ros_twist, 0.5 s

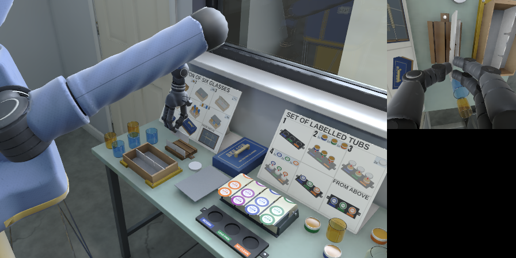R 693 67 118, -15 -2 -99, -98 -13 15, 0, tips 0 -10 176, 15 10 177, -15 10 178. Base. Camera 37 -1097 931, 46 71 -53, 84 -55 -1

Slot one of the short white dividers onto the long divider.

twist: {linear: {x: -0.056, y: -0.010, z: 0.010}, angular: {x: -0.03, y: -0.01, z: -0.62}}
gripper: {position: 0.000}
thumb: {thumb_x: 0.000, thumb_y: 0.000, thumb_z: 0.000}
index: {index_x: 0.000, index_y: 0.000, index_z: 0.000}
middle: {middle_x: 0.000, middle_y: 0.000, middle_z: 0.000}
cmd_vel: {linear: {x: 0.000, y: 0.000}, angular: {z: 0.000}}
